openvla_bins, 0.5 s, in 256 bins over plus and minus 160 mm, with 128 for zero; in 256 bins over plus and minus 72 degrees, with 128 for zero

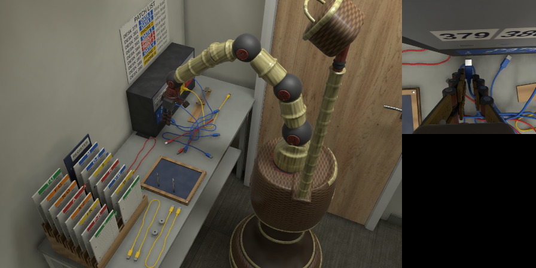R -169 -72 2047, -18 63 75, 42 -64 64, 13. Camera 2308, 0 -71 -71

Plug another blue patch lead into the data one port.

121 126 131 128 129 127 0
